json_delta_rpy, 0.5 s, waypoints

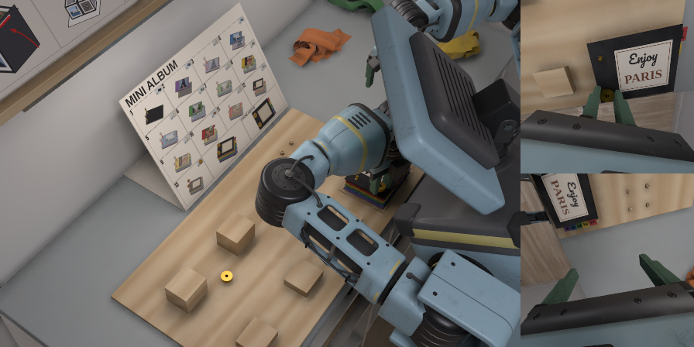R 431 -280 154, 0 -1 -100, 100 0 0, 110. L 342 -83 67, 2 1 -100, -40 -92 -1, 24. Base. Camera 15 845 1224, 37 -53 -76, -82 -58 0

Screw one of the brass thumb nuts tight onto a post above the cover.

{"right": {"position": {"x": 0.1, "y": -0.5, "z": 1.2}, "rotation": {"roll": -0.1, "pitch": -0.4, "yaw": 0.0}}, "left": {"position": {"x": 0.1, "y": 0.1, "z": -1.7}, "rotation": {"roll": 0.7, "pitch": 1.3, "yaw": -67.2}, "grip": 0.16}, "base": {"forward": -0.6, "left": 0.2, "turn_left": 0.0}}
